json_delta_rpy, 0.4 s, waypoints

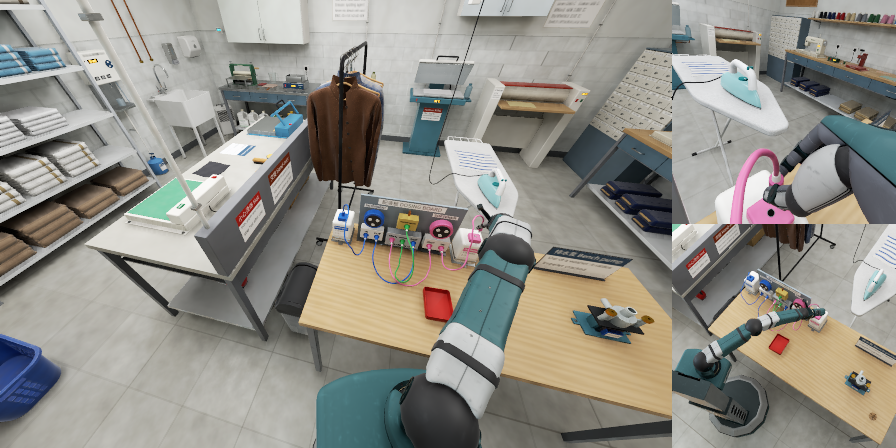R 691 -532 1029, 53 9 -85, 23 -97 4, 4, tips 15 34 125, 15 61 126, 7 45 63. Base. Camera 23 167 1726, 72 -5 -69, -7 -100 0

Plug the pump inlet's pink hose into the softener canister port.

{"arm": {"position": {"x": -0.9, "y": 0.1, "z": -12.6}, "rotation": {"roll": 2.5, "pitch": -2.8, "yaw": -3.3}, "grip": 0.00, "thumb": {"thumb_x": 2.1, "thumb_y": 17.1, "thumb_z": -6.2}, "index": {"index_x": 3.0, "index_y": -17.0, "index_z": -6.0}, "middle": {"middle_x": 0.0, "middle_y": 0.0, "middle_z": 1.0}}, "base": {"forward": 0.1, "left": 0.0, "turn_left": 0.0}}
